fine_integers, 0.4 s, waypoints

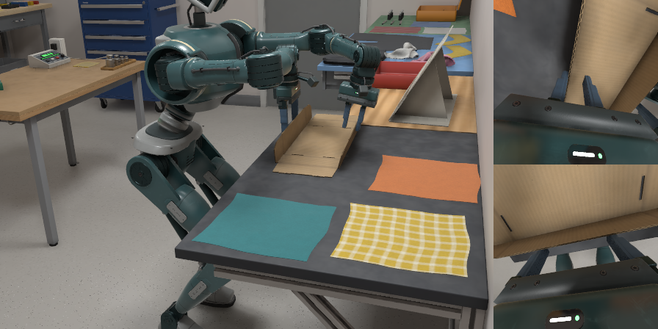R 321 -4 837, 4 0 -100, 4 -100 0, 110. L 511 3 841, -17 -1 -98, -98 -2 17, 29. Base. Camera 809 -1572 1358, -35 86 -37, 93 36 -4
32078,-388,83687,31398,578,665,11000,51059,289,84128,21504,-21053,-1826,2881,0,0,0

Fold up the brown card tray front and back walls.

34150,-311,83761,31333,602,1627,11000,49699,315,84186,21430,-21121,-1967,2475,3,1,0
